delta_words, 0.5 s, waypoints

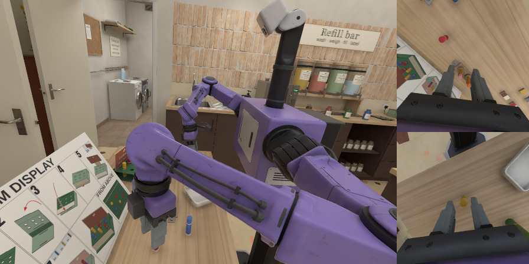R 18 416 791, 23 97 -4, -16 0 -99, 34. L -68 355 293, 0 100 0, 66 0 -75, 35. Base. Camera 512, 3 36 93, 100 -9 0

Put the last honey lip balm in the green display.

R right 1 down 29 tipaway 0 L right 0 B500500500
